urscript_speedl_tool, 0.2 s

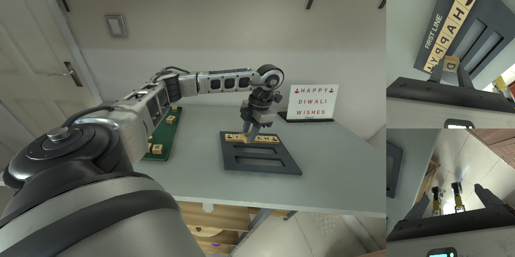R 344 203 36, 0 100 0, 61 0 -79, 110. L 207 313 370, -1 100 0, 22 0 -98, 33. Base. Head 52 37. Camera 387, 0 61 80, 100 0 0

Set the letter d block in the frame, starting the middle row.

speedl(in_tool([0.000, 0.000, 0.000, 0.00, 0.00, 0.00]), a=5) # right
rq_move(0) # right
speedl(in_tool([0.218, 0.113, 0.010, 0.00, 0.00, 0.79]), a=5) # left
rq_move(209) # left
set_base([0.000, 0.000, 0.00])
set_head([0.00, 0.00])
